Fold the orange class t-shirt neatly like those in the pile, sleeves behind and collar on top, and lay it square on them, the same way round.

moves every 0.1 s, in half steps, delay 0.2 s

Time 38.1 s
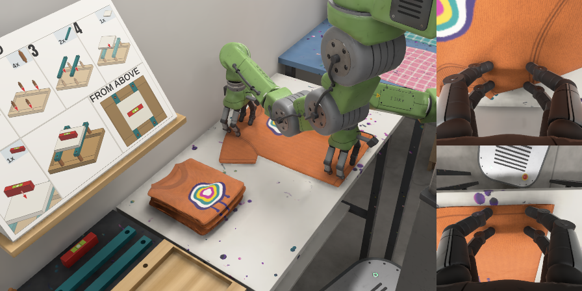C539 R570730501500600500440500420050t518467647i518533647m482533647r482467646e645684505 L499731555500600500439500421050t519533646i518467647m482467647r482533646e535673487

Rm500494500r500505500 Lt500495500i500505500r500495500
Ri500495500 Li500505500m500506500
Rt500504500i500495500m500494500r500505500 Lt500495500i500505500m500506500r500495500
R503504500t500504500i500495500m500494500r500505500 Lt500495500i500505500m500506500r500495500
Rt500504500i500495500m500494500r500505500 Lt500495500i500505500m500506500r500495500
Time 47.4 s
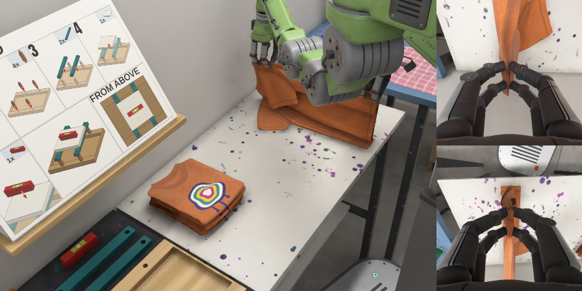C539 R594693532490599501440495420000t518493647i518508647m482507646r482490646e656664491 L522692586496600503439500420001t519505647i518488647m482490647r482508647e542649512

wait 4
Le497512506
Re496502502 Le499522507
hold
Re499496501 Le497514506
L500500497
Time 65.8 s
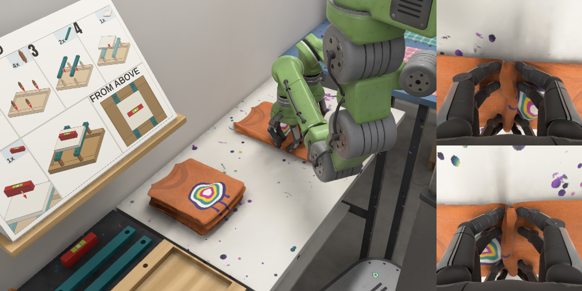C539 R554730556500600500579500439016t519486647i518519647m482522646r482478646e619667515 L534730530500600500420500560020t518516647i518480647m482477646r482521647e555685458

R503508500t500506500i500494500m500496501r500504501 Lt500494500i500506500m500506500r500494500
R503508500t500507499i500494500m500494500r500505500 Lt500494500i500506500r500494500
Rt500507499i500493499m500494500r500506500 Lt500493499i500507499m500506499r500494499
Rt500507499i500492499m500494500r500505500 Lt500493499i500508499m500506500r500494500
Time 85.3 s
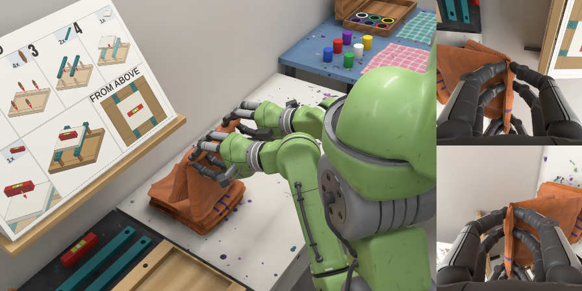C539 R496667474422534552529594482001t519495647i518512647m482509645r482490647e613679432 L477667446422535552471406519001t518506647i518489647m482490645r482509648e543684350

R489502509510504515500i500466480 L483500511510504515500
R489500509510506515500 L486500511510504515500
R489502509511506517500 L484500512512504516500
R489502509510504515500 L486502511510506515500
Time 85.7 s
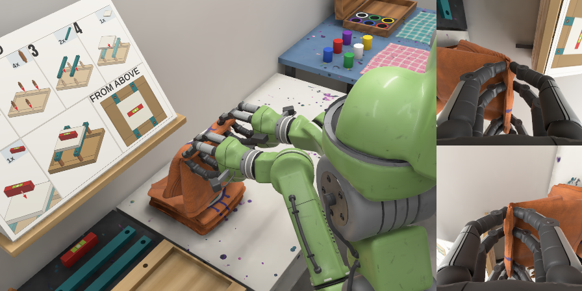C539 R493667476421522557518598487001t519495647i518512646m482509645r482490647e614682432 L473667449421522557482402513001t518506647i518489647m482490645r482509648e545685347

R493500504506502510500 L492502505506504510500
hold
L502498499
hold
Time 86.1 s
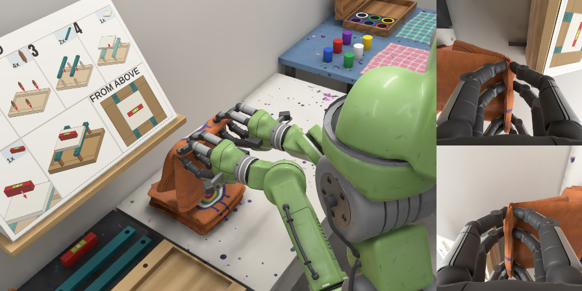C539 R491668478421510560508599493001t519495647i518512646m482509645r482490647e613683433 L471667451421511560491401507001t518506647i518489647m482490645r482509648e546686346

hold
hold
hold
hold
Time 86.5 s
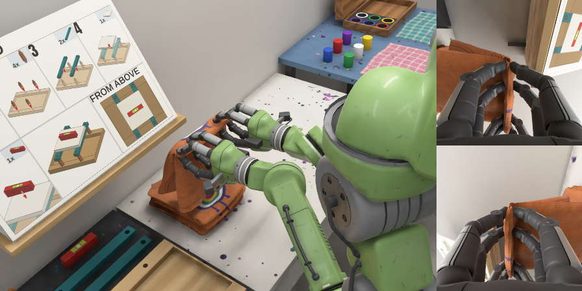C539 R491668478421510560508599493001t519495647i518512646m482509645r482490647e614684433 L471667451421511560492401507001t518506647i518489647m482491645r482509648e545686346

hold
hold
hold
hold
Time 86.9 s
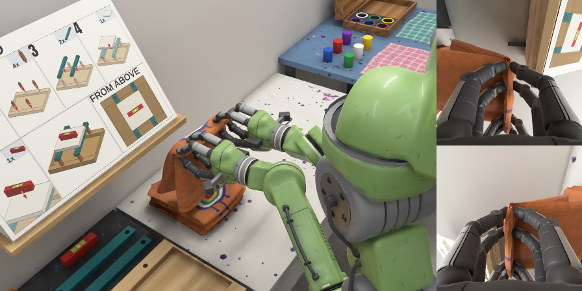C539 R491668478421510560508599493001t519495647i518512646m482509645r482490647e614684433 L471667451421511560492401507001t518506647i518489647m482491645r482509648e545686346

hold
hold
hold
hold
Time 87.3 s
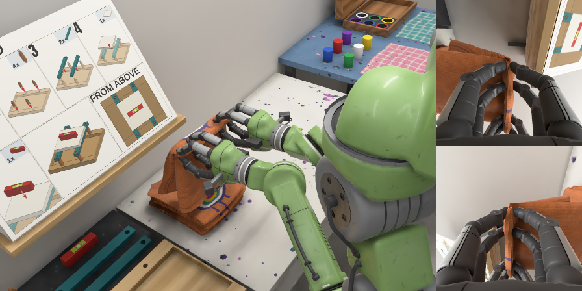C539 R491668478421510561508599493001t519495647i518512646m482509645r482490647e614684433 L471667451421511560492401507001t518506647i518489647m482491645r482509648e545686346

hold
R494502506502500503500 L493502504502500503500
R486506511505500504500 L484506512504500507500
R481508515506500506500 L479510516506500506500
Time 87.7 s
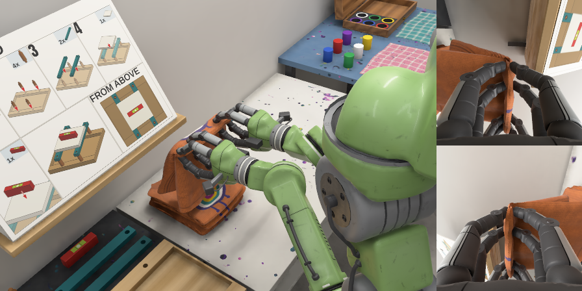C539 R491668478421510560508599493001t519495647i518512646m482509645r482490647e614684433 L470667451421510560492401506001t518506647i518489647m482491645r482509648e545686346

R479506516504500507500 L481510515506500506500
R481508515505500508500m500468481 L480508513505500508500
R481506515505500508500 L481508515505500508500
R483506513505500508500 L481508515507500507500
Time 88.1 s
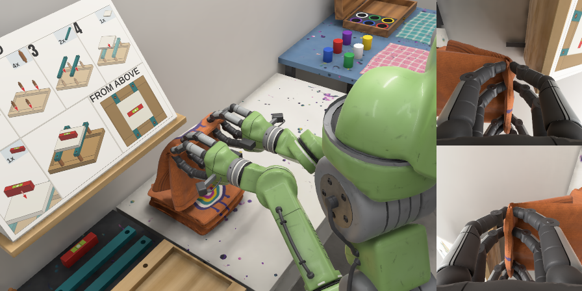C539 R486669481421505561503600497001t519495647i518512646m482509645r482490647e611685433 L466669455421505560496400503001t518506647i518489647m482491645r482509648e545687348

R482506516504500507500 L483506513506500506500
R483504513503500505500 L483506513503500505500
R481500515 L481500515
R481500515 L480500513501500502500
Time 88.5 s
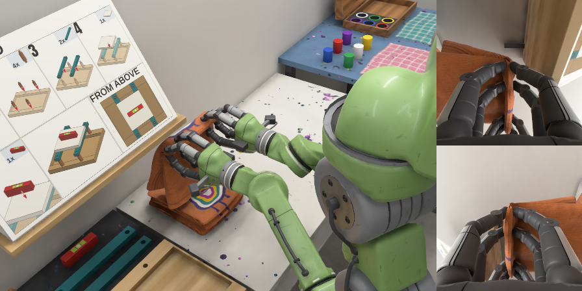C539 R482671484421499561499600501001t519495647i518512646m482509645r482490647e607686433 L462671458420499561501400499001t518506647i518489646m482491645r482509648e544688351

R481500515501500502500 L483498513
R483500513 L483502513501500502500
R483500513501500502500 L481500515
R483500513501500502500 L481500515501500502500
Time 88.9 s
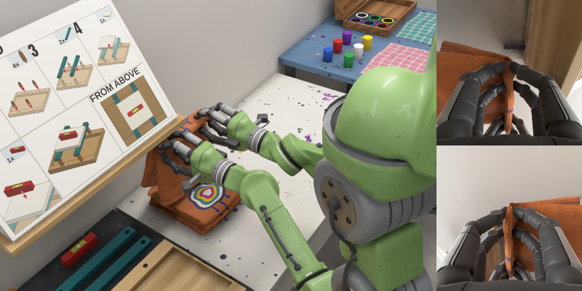C539 R478671488421497561497600501001t519495647i518512646m482509645r482490647e602687434 L458671461420497561502400498001t518506647i518489646m482491645r482510648e542689355

R481500515 L481498515
R481500515501500502500 L483502513501500502500
R483500513 L483500513
R484500515501500502500 L483500513501500502500
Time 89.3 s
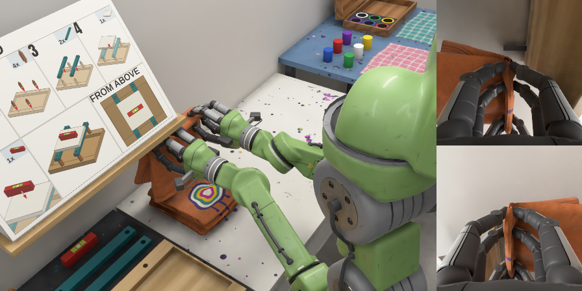C539 R474671490421496561497600502001t519495647i518512646m482509645r482490647e598687435 L454671464420496560503400498001t518506647i518489646m482491645r482510648e540689360

R481500515 L481498515
R481500515504500502500 L481500515501500502500
R481500515 L481500515
R483500513 L483502513501500502500
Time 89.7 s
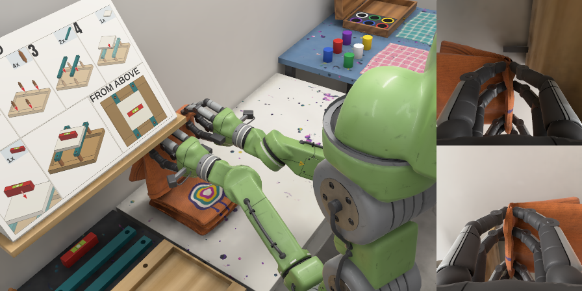C539 R469672494421495561496600503001t519495647i518512646m482509645r482490647e593687436 L449672468420495560504400497001t518506647i518489646m482491645r482510648e537688364

R483498513 L481498515
R483502513501500502500 L481500515501500502500
R483500513 L481500512
R489500509 L490500506501500502500
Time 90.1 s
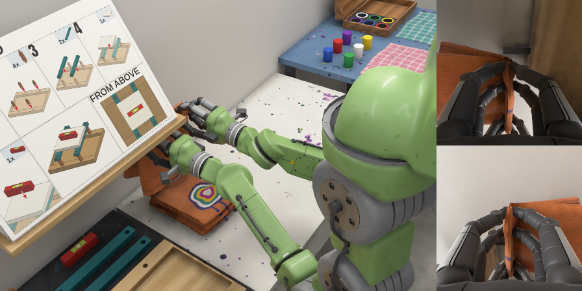C539 R465672497421494561495600504001t519495647i518512646m482509645r482490647e589686438 L445672471421494560505400497001t518506647i518489646m482491645r482510648e535688368

hold
hold
hold
hold
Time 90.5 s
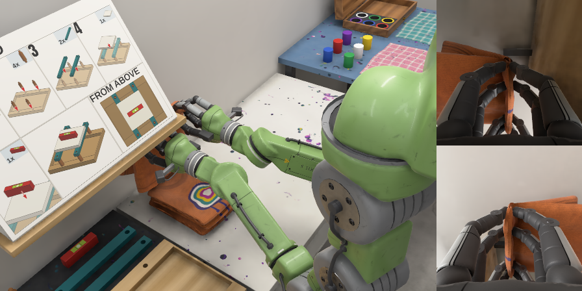C539 R463672499421493561495600504001t519495647i518512646m482509645r482490647e586686439 L442672473421493560506400496001t518506647i518489646m482491645r482510648e533688370

hold
R501498497
hold
hold
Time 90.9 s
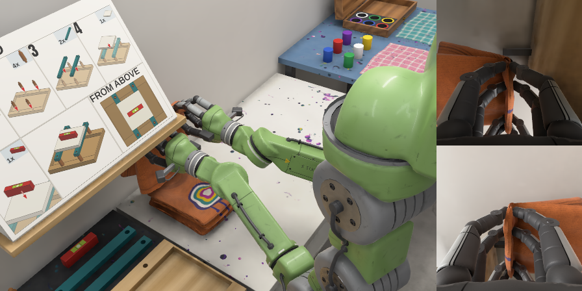C539 R463672499421493561495600504001t519495647i518512646m482509645r482490647e586686439 L443672473421493560506400496001t518506647i518489646m482491645r482510648e533688370

hold
hold
hold
hold
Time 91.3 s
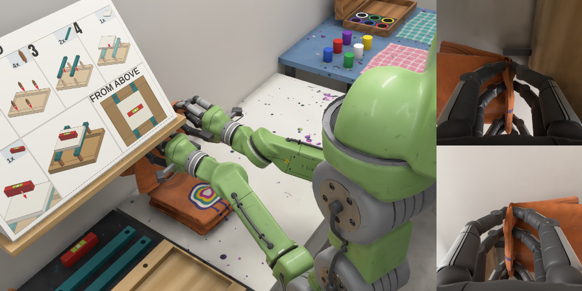C539 R463672499421493561495600504001t519495647i518512646m482509645r482490647e586686439 L443672473421493560506400496001t518506647i518489646m482491645r482510648e533688370

hold
hold
hold
hold
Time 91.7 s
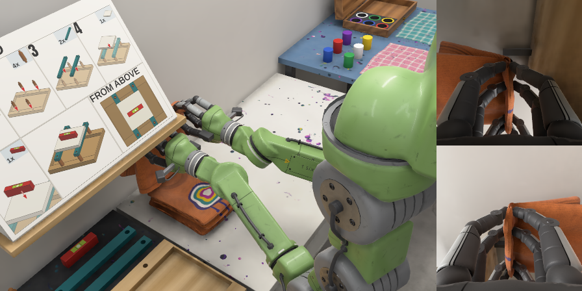C539 R463672499421493561495600504001t519495647i518512646m482509645r482490647e586686439 L443672473421493560506400496001t518506647i518489646m482491645r482510648e533688370

hold
hold
hold
hold
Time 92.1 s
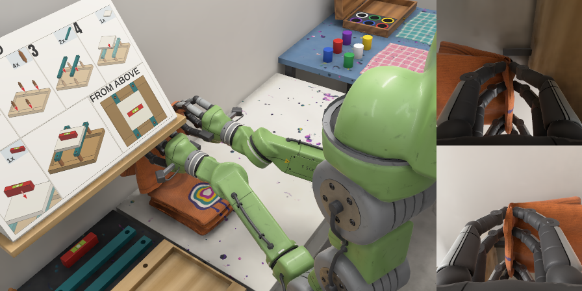C539 R463672499421493561495600504001t519495647i518512646m482509645r482490647e586686439 L443672473421493560506400496001t518506647i518489646m482491645r482510648e533688370

hold
hold
hold
hold
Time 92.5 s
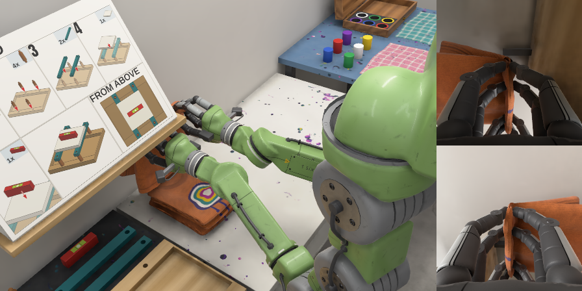C539 R463672499421493561495600504001t519495647i518512646m482509645r482490647e586686439 L443672473421493560506400496001t518506647i518489646m482491645r482510648e533688370

hold
hold
R508502495497500499500 L507502493499500498500
R512506490496498498500 L512506490498500497500
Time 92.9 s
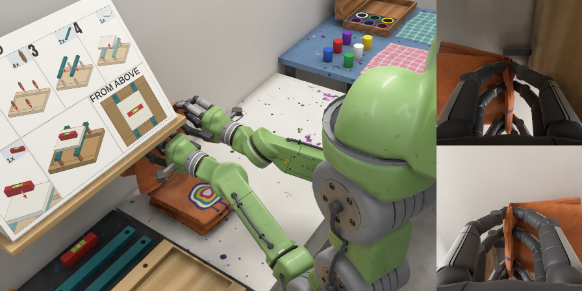C539 R463672499421493561495600504001t519495647i518512646m482509645r482490647e586686439 L443672473421493560506400496001t518506647i518489646m482491645r482510648e533688370

R516508488497498495500 L516508488497500495500
R516508488497500495500 L516508488497500495500
R514508489497500495500 L514508489497500495500
R512510490497500495500 L512510490497500495500
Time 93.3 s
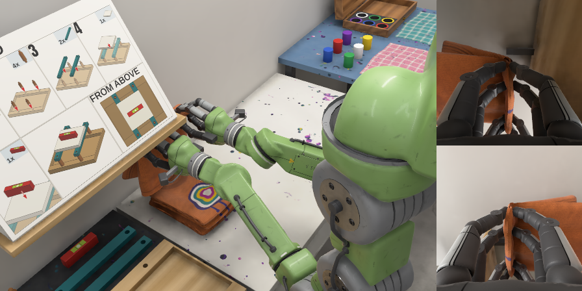C539 R465674497420497560497600502001t519495647i518512646m482509645r482490647e588686438 L445674471420497560503400498001t518506647i518489646m482491645r482510648e534688368

R515512490497500495500 L514514489497500495500
R517516489495500496500 L516516488495500496500
R516520488494500494500 L516516488495500496500
R514518489496500493500 L514518489496500493500
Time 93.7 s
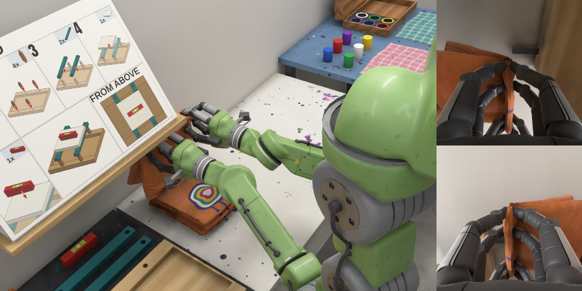C539 R468676495420501561501600499001t519495647i518512646m482509645r482490647e591686437 L447677469420502561499400501001t518506647i518489646m482491645r482510648e536688366

R514516489496500493500 L514518489496500493500
R514518489495500496500 L514518489496500493500
R516518488495500496500 L516518488497500495500
R517518489496500493500 L515518490497500495500
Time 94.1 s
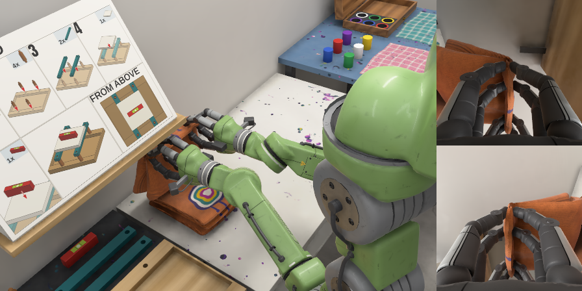C539 R470681493421507560506600496001t519495647i518512646m482509645r482490647e594686436 L450681467421507560494400505001t518506647i518489647m482491645r482510648e538688363

R516518488496500493500 L516520488496500493500
R514518489496500493500 L514516489494500494500
R514518489494500494500 L514518489494500494500
R515518490494500494500 L514520489496500493500
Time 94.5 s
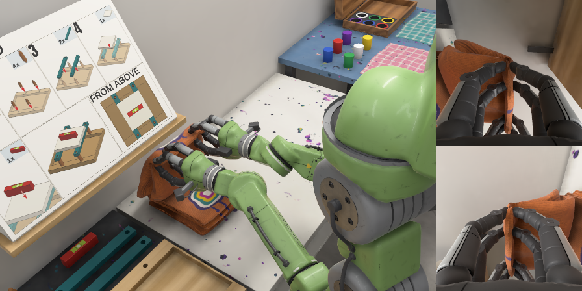C539 R473685491421513560510599492001t519495647i518512646m482509645r482490647e597686435 L453685464421513560490401508001t518506647i518489647m482491645r482509648e539688360

R517520489496500493500 L516518488496500493500
R514518489496500493500 L516518488496500493500
R514518489496500493500 L514518489494500494500
R514518489495500496500 L514518489496500493500
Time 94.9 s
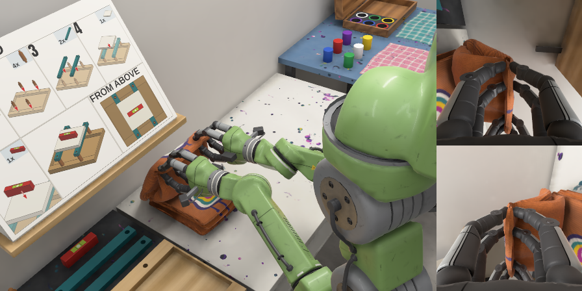C539 R476689489422519559515598489001t519495647i518512646m482509645r482490647e600686434 L456689462422519560485402511001t518506647i518489647m482491645r482509648e541688358

R514518489495500496500 L515518490496500493500
R514520489496500493500 L514520489496500493500
R514518489495500492500 L514518489494500494500
R514518489496500493500 L514518489494500494500
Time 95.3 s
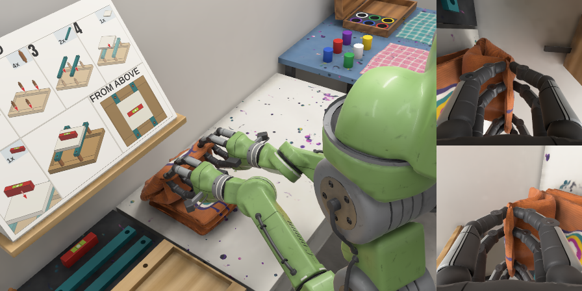C539 R478693487422523559518597486001t519495647i518512646m482509645r482490647e602685434 L458693460423524559481403514001t518506647i518489647m482491645r482509648e542688355

R515520490494500494500 L514520489496500493500
R515522490494500494500 L514520489496500493500
R514518489496500493500 L512520490496500493500
R514518489496500493500 L514518491496500493500
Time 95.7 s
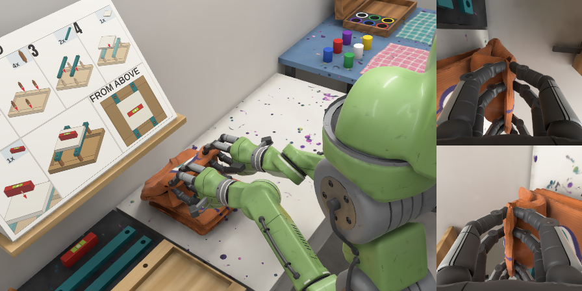C539 R482698485424530558523596482001t519495647i518512646m482509646r482490647e604685433 L461698458424530558476405518001t518506647i518489647m482490645r482509648e543688353

R514520489496500493500 L514520489494500494500
R514520489494500494500 L514520489494500494500
R514518489493500493500 L514520489496500493500
R512518490495500492500 L514518489496500493500
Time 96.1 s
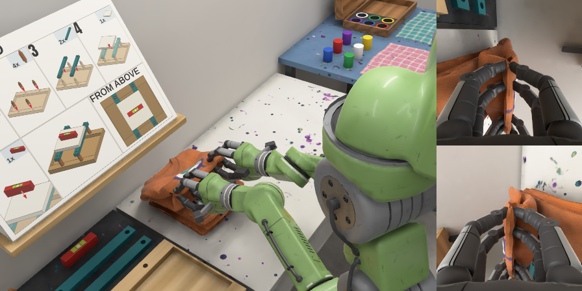C539 R484702483425534557527594479001t519495647i518512647m482509646r482490647e606685433 L464702456425535557473406521001t518506647i518489647m482490645r482509647e544688352

R514518491496500493500 L514518489496500493500
R515520490496500493500 L514518489496500493500
R514518489494500494500 L512518490495500492500
R514516489494500494500 L514516491493500493500
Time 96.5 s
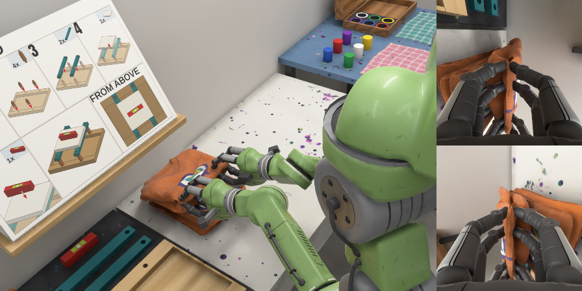C539 R486706481427540555532592476001t519495647i518512647m482509646r482491647e608685433 L466706454427540556468408524001t518506647i518489647m482490645r482509647e544688350

R512514490496500493500 L514514491494500494500
R512516490495500492500 L514516489496500493500
R514516489495500492500 L514516489496500493500
R515516490494500494500 L512516490496500493500
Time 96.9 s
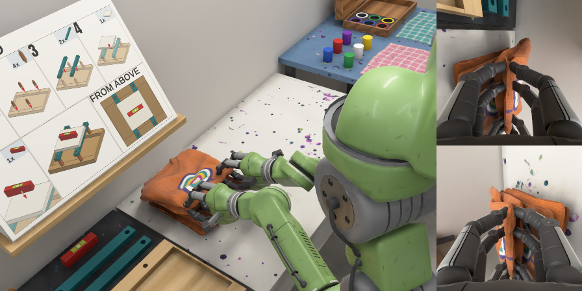C539 R489710479429545554536589472001t519495647i518512647m482509646r482491647e610684433 L469710452429546554464411528001t518506647i518489647m482490646r482509647e545687349

R515518490494500494500 L512516490493500493500
R514522491495502492500 L512518490493500493500
R510518494 L509516492
hold
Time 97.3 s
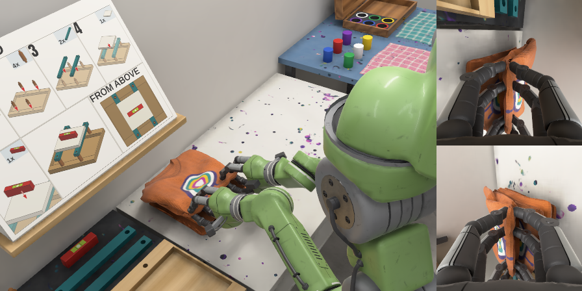C539 R492713476431551552540586469001t519495647i518512647m482509646r482491647e611684432 L472713450432552552459414531001t518506647i518489647m482491646r482509647e545687348

R503510498497500499500
hold
hold
hold
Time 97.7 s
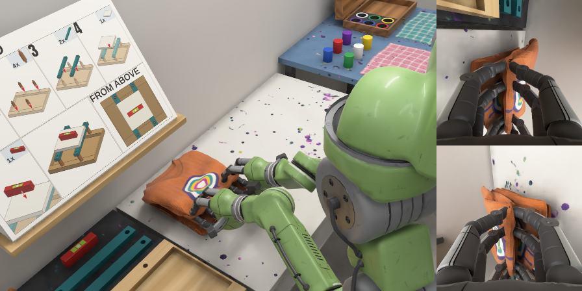C539 R493714476433553552542585468001t519494647i518512647m482509646r482491647e611684433 L473714450432553552458415532001t518506647i518489647m482491646r482509647e545687347

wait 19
R501510502
R501508502 L500506500
R501506502 L500504500499500498500
R503502501 L500500500
R502500499497500499500 L500496500499500498500
R502496499 L502494499
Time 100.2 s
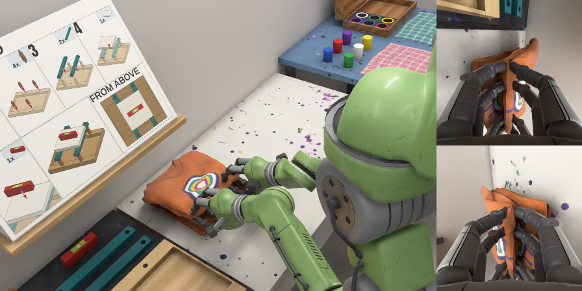C539 R493714476433553552542585468001t519495647i518512647m482509646r482491647e611684432 L473714450433553551458415532001t518506647i518489647m482491646r482509647e545687347

R503494501499500498500 L501492497499500498500
R504494500499500498500 L502492496
R506496498499500498500 L505496497498500497500
R510498496498500497500 L510500496
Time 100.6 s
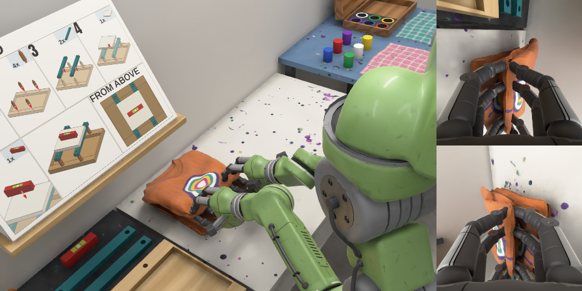C539 R493713476433554551543584467001t519495647i518512647m482509646r482491647e611684432 L473713450433554551457416533001t518506647i518489647m482490646r482509647e545687347

R510500496498500497500 L511500495496500498500
R510502496496500498500 L511500495495500496500r500465478
R511502495495500496500 L510500496497500495500
R511502495m500467480 L508500497498500497500
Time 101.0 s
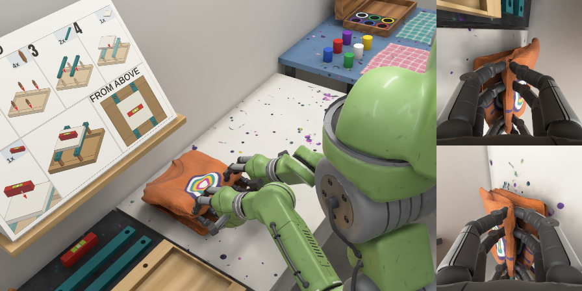C539 R494713475434556550545583466001t519495647i518512647m482509646r482491647e611683432 L474713449435557550455418535001t518506647i518489647m482490646r482509647e545686347

Rt500522487i500469483m500471484r500529483 L506500498
Rm500470483r500530482
Rt500523487i500468482
Rt500523486m500469482r500531481
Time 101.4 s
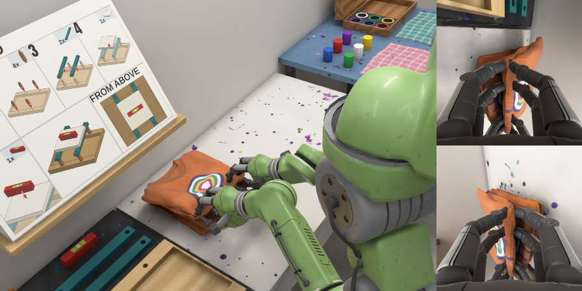C539 R496713475435559549546581464001t519495647i518512647m482509646r482491647e612683432 L476713448436559549454419536001t518506647i518489647m482490646r482509647e545686347

Rt500524486i500467481
Rm500468481r500532480
R500500500t500525485i500466480 L500500500
Ri500465479m500467480r500533479 L500502500
R500500500
hold
R500500500
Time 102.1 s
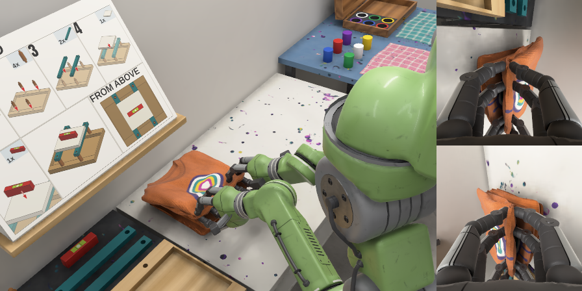C539 R496713475435559549546581464001t519495647i518512647m482509646r482491647e612683432 L476713448436559549453419536001t518506647i518489647m482490646r482509647e545686347

hold
Rt500518489i500473485m500474486r500526485 L502498499t500483490i500528485m500524487r500473484
R502498499t500499497i500492495m500494496r500506495 Lt500501497i500508495m500506496r500493494
Rt500484499i500509499m500512500r500488499 L502496499t500516500i500490499m500488500r500512499
R502496499t500481500i500514501m500516501r500484500 Lt500518500i500485500m500485501r500516500
R503496498t500481501i500517502m500518502r500483501 L503496498t500517500i500483501m500483501r500517500
Rt500492500i500513501m500515501r500491500 Lt500507500i500491501m500485501r500509500
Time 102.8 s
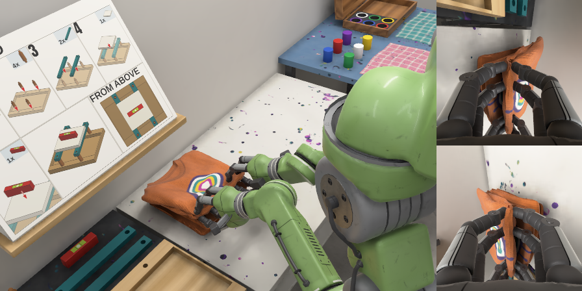C539 R496713475435559549546581464003t519492646i518511645m482510645r482489646e612683432 L476713448436559549453419536004t518509646i518489646m482489645r482510646e545686347

R505502497t500499500i500510501m500513501r500498500 L504502495t500501500i500494501m500488501r500503500
R505502497i500508501 L504502495i500496501m500490502r500499501
R505502497i500506501m500508501 L504502495
R505502497 L505500497i500499500m500493501
